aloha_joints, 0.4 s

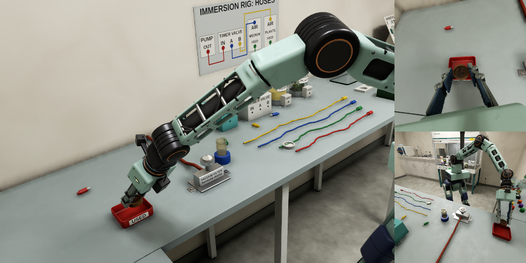R joints -16 59 -17 70 -32 27 -107, 789 -44 83, 51 -39 -77, -61 -79 0, 43. Torso joints 396. Base. Camera 528 673 607, 9 -90 -43, -99 -5 -10
[-0.276, 1.026, -0.301, 1.225, -0.550, 0.478, -1.863, 0.31, 0.396, 0.000, 0.000, 0.000]

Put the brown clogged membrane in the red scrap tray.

[-0.243, 1.066, -0.284, 1.170, -0.547, 0.483, -1.885, 0.28, 0.396, 0.000, 0.000, 0.000]
